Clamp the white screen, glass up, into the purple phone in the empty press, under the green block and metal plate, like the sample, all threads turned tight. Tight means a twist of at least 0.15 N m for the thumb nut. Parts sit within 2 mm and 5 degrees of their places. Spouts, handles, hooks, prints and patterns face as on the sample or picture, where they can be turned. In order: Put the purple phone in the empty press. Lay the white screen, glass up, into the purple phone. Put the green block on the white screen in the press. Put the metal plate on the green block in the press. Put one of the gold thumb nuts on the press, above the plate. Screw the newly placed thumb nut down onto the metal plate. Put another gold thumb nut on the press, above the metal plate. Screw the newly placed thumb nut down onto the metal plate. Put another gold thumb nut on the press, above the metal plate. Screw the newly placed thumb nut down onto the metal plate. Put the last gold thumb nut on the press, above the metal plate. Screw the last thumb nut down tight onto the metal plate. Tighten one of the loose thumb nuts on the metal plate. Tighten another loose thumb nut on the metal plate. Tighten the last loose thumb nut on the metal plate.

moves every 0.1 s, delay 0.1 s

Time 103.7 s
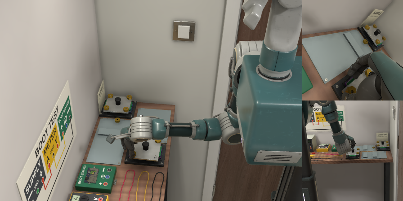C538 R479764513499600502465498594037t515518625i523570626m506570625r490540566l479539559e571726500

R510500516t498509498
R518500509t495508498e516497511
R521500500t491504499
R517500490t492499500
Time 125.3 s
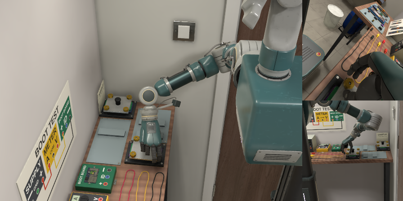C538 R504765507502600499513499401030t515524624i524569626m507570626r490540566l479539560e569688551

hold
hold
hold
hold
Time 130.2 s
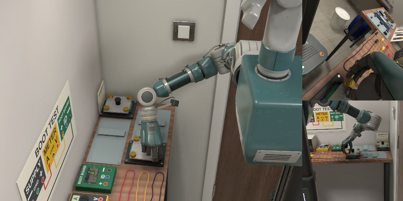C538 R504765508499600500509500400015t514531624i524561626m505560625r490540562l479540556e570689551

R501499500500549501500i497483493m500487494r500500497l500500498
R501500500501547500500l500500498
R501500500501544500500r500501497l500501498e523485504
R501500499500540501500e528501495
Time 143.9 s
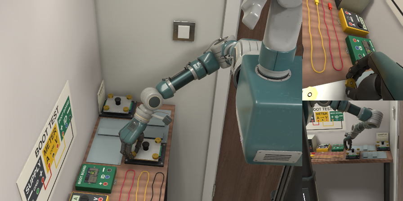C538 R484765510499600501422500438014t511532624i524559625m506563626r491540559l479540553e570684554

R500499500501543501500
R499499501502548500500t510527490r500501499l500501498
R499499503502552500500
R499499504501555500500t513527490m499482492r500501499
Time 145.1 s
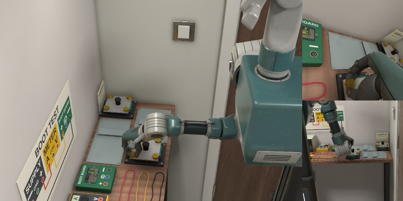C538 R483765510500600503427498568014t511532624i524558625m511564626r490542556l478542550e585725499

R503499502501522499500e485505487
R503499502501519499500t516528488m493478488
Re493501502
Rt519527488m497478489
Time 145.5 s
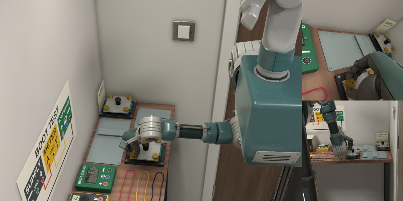C538 R483765510500600503443498582011t510533623i525558625m500560624r490542556l478542550e581727495

Rt519527488i497490496m505488495
Rt514522492i497491497m504490496
Rt505508498i498496499m500496498
R502498502t498499500i499500500m497498499
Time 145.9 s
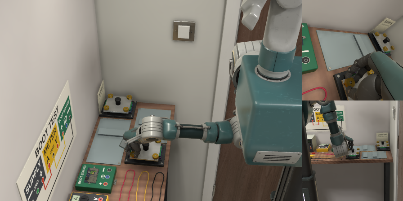C538 R483765510500600503443498582012t512533623i526559625m503561625r490542556l478542550e581727496

R502496502t499498500i499500500m497500499
R502492502t500498500i499501500m498500499
R502483503501498500500t500498500i499502499m499501499
R502475503501493500500t501495500i500506499m500506500r500499502l500499501
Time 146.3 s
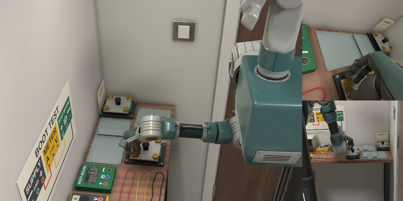C538 R484763510501600503444498583015t510531623i526561626m499561624r490542556l478542550e581727496

R500475502500478500500t503493501i499509500m502508501r500498506l501498505
R499480505500463500500t504495501i498507501m504506501r500499505l500499504e516480554
R500489508499452500500m504503501r500499503l501498504e521467572
R502497509499447500500t502499500i499501500m504501500r500500502l500499504e519454579
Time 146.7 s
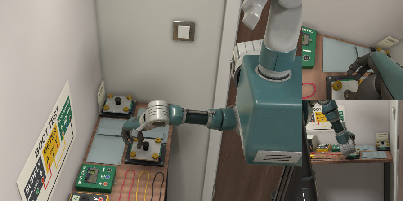C538 R484754513500600503413498550030t514524624i524569626m503569625r490541561l478540555e587719515

R502502509499445500500m503501500r500500502l501499504e509443581
R502503508498446501500r500500502
R501502507498451501500r500500502
R501502507498458500500r500500502l500500501
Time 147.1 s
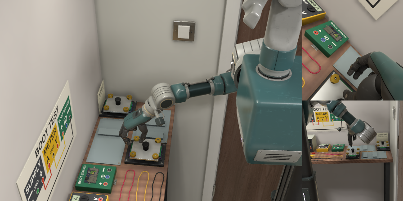C538 R485755517499600502401499486031t515524624i524569625m506569625r490541563l479539559e589702538

R500502508499461500500r500500502e470450536
R500502509499462500500e472466522
R500501509499463500500e477487508
R501501508499461500500r500500501
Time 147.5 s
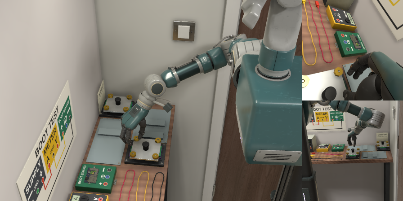C538 R485756520499600501423500436031t515524624i524569625m506570625r490540565l479539559e578682554

R502502507499455500500
R501503508499449500500
R500502510499445500500
R501502510500444500500
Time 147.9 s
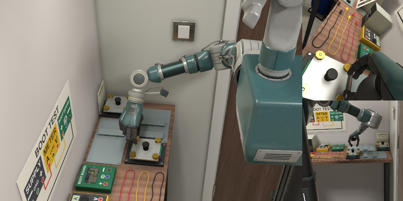C538 R485757524500600500477500403031t515524624i524569625m506570625r490540566l479539559e567686552

R502503510500444499500e450506485
R502503510501445499500e452502484
R501502510501447499500e459500484
R502503509501452499500
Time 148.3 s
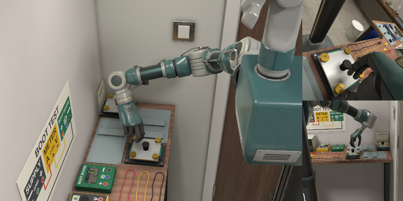C538 R486758528501600499552499415031t515524624i524569625m506570625r490540566l479539559e548690547

R502508508502462499500
R502513506502472500500
R502513503501484500500
R501510500
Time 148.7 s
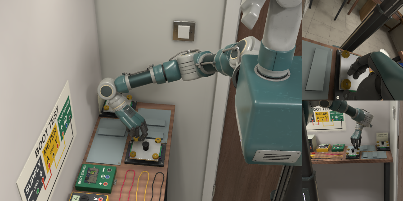C538 R486762531502600501587499450031t515524624i524569625m506570625r490540566l479539559e538690542

R501505500501499500500
hold
hold
hold
R501501499500500501500t500504500i500496500m500495500
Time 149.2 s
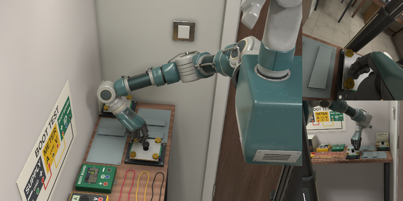C538 R486764532502600501588499452031t515524624i524569625m506570625r490540566l479539559e537691541

hold
R501501499500500501500t500504500i500496500m500495500
Rt500504500i500495500m500495500
R501499499499500501500m500495500
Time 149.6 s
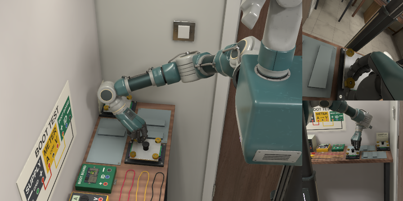C538 R486765532501600501588499452022t515528624i524565625m506564625r490540566l479539559e537691541

R501499499499504501500t500504500i500495500m501500500
R501499499499521501500t500499500i500495500
R501500499499541501500t500506498i499497499m500495498
R501500499499552501500t502516495i498494497m499489496r500500497l500501498
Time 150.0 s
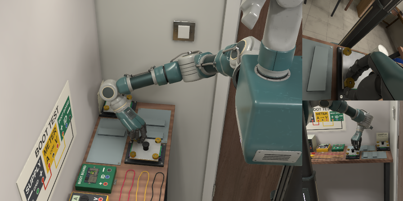C538 R486765532500600500577500436019t515529624i525561626m507564626r490540566l479539559e539692542

R501499499499554501500t503521493i498491496m499487495l501500497
R501499499499554501500t503519494m499490496r500500497l501501497e542494518
R500499499500555501500t504521493i498491497m500489495r500500497l501501498
R500498499500555501500t505523492i497490497m500487495l500500498
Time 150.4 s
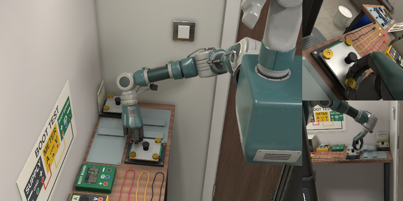C538 R487765532498600500512500401015t513531624i524560625m506563625r490540563l479540556e554691547

R500498499500554501500t506525490i497488496m499485494r500500497l500500498
R500499500500553501500r500500497l500500498
R500499500501551501500t507525490m499485493l500501498
R499499501501545501500r500501497l500501498
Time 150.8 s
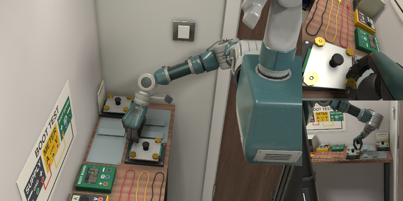C538 R487765531498600501441500419014t513532623i524560625m505562626r491540559l479540554e572685553

R499499501500538501500e514485506
R499499500500533501500e518503497
R500499499500533501500r499501499l500501498e527524485
R500499500500535500500e532542472
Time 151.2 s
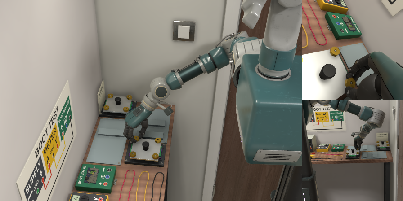C538 R486765531498600502409499459014t513532624i524560625m506562625r491541557l479541552e580680555

R499499501501537500500
R499499501501542500500t508525490r500501499
R499499501501549500500
R500499502501554500500
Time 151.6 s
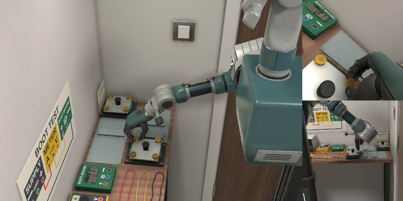C538 R486765531498600502401498513014t513532624i524560625m506562625r490542556l478542551e591700539

R500499502501555500500
R500499502501555500500
R500499501501554499500e463530435
R501499501502543499500e466517461
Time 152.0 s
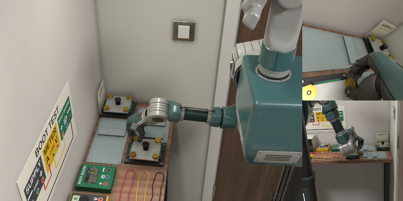C538 R486765531499600502438498578015t513532624i524560625m506562625r490543556l478542550e587722508

R501499501502523499500
hold
hold
R502499500500519500500e483501498
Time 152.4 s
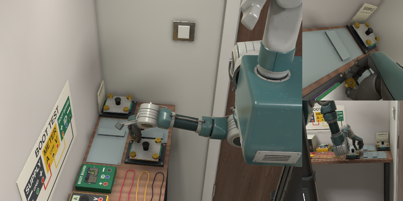C538 R486765531500600503464498593015t512531624i524559625m506562625r490543556l478542550e578727497

R502499500500535500500e469501500
R502499500501529499500t509526490e474500503
R502498500501512499500
R503498500
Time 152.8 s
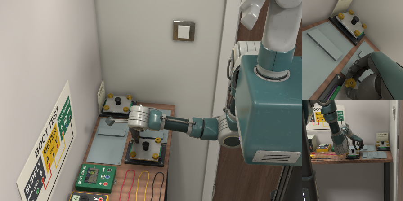C538 R485765531501600503497497600014t511531624i524559625m506562625r490543556l478542550e570727497

Rt511526490m499485493
R503499500500503499500
R503499500500519499500
R503499500500534499500
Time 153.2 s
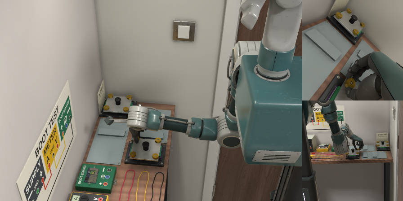C538 R486765531501600502507498600015t513531624i524559625m506562625r490543556l478542550e567728495

R503499499500528499500
Rt513527489i497488495
hold
hold
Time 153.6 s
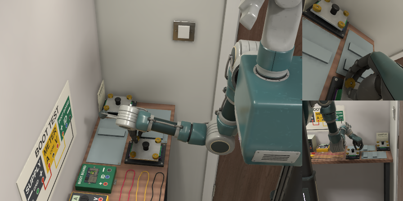C538 R486765531501600502531498595014t510531623i524559625m506562625r490543556l478542550e560728490

R503499499500513500500t516527489
R503499499500524500500
R502499499500520499500
R503499498
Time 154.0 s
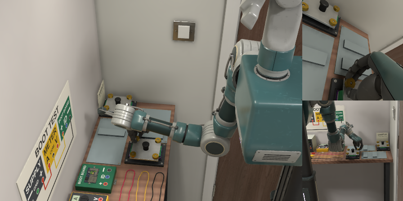C538 R486765532501600502550498587014t513532624i525559624m506563626r490543556l478542550e555727487

Rt512526489i497490496m499483491
hold
R504499498500502499500e498499504
R504499498500510499500e490497501
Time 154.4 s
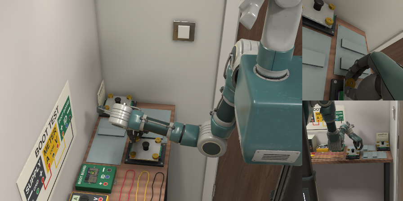C538 R486765532501600502552498585014t514532624i524558624m507564625r490543556l478542550e553727486

R504499498500517500500
R504499498500514500500
hold
R504499498499502499500
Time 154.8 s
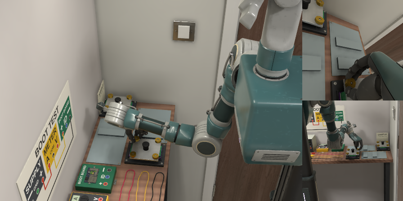C538 R486765532501600502565498576014t513532623i524558624m507564625r490543556l478542550e549726485

hold
Rt511520493i498493497m498486494
Rt504507498i499498499m499495498
Rt500499500i500501500m500501500
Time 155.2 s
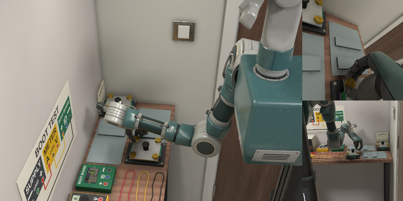C538 R486765532501600501566498575014t513532623i525558624m506564625r490543556l478542550e548726485

Ri499501500m501502500
Rt501498500i499502500m501502500
R503499498t501498500i499502500m500502500
Rt501494500i500507500m500505500r500499501l500499501
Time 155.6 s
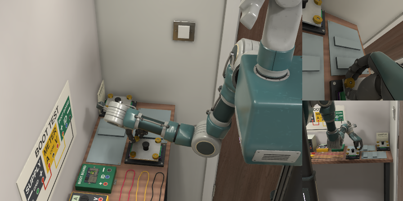C538 R486765531501600501567498575019t512529624i525561625m507566626r490543556l478542550e548726485

Rt502494500i500509500m499504500r500497503l501497503
Ri499509500m499502499r500498506l500499504
Rt502499501i498504501m499500500r500499504l500499503
R499500501500496500500i499500501r500500503l500500505
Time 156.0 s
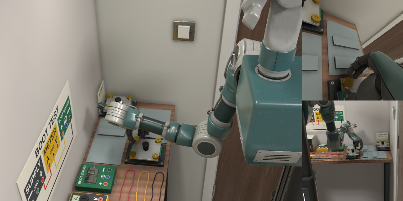C538 R487765531502600501567498574032t514524624i525571625m506570625r490540560l478540554e548726485

R499500501501479502500r500500502
R500499501502461503500i500499500r500500502l501500504
R502499500502450503500r500500502e554504532
R502499499501448501500r500500502e555497544
